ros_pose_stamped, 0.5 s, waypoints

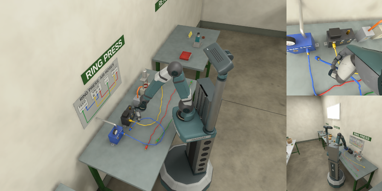R 425 -79 140, 19 53 -82, 17 -84 -51, 0, tips 18 36 106, 19 50 109, 6 45 62. Base. Camera 477 1004 1473, -8 -71 -70, -98 17 -7
pose: {position: {x: 0.4250, y: -0.0787, z: 0.1400}, orientation: {x: -0.953, y: -0.058, z: -0.116, w: 0.272}}
gripper: {position: 0.0000}
thumb: {thumb_x: 0.0178, thumb_y: 0.0355, thumb_z: 0.1064}
index: {index_x: 0.0193, index_y: 0.0498, index_z: 0.1087}
middle: {middle_x: 0.0065, middle_y: 0.0449, middle_z: 0.0625}
base: {forward: 0.0000, left: 0.0000, turn_left: 0.000}

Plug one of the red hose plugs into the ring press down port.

pose: {position: {x: 0.4128, y: -0.0682, z: 0.2136}, orientation: {x: -0.950, y: -0.013, z: -0.130, w: 0.283}}
thumb: {thumb_x: 0.0218, thumb_y: 0.0620, thumb_z: 0.0869}
index: {index_x: 0.0262, index_y: 0.0253, index_z: 0.0842}
middle: {middle_x: 0.0065, middle_y: 0.0450, middle_z: 0.0627}
base: {forward: -0.0001, left: 0.0000, turn_left: 0.000}
